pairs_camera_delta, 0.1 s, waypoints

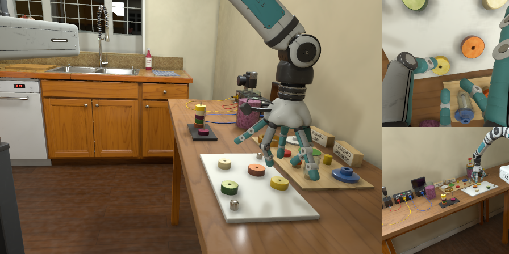R 216 76 665, -6 95 30, 83 -12 55, 52, tips 0 -34 146, 112 -36 130, 20 28 146, -20 27 147, -112 -36 129. Camera 341, 5 -95 -30

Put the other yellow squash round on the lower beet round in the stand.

position x=+5 y=+6 z=-9 rotation rx=-0.2 ry=+0.0 rz=-0.3 grip=+1 thumb thumb_x=+0 thumb_y=+1 thumb_z=-1 index index_x=+2 index_y=-1 index_z=-2 middle middle_x=+0 middle_y=+0 middle_z=+0 ring ring_x=+0 ring_y=+0 ring_z=-1 little little_x=+0 little_y=+0 little_z=+0
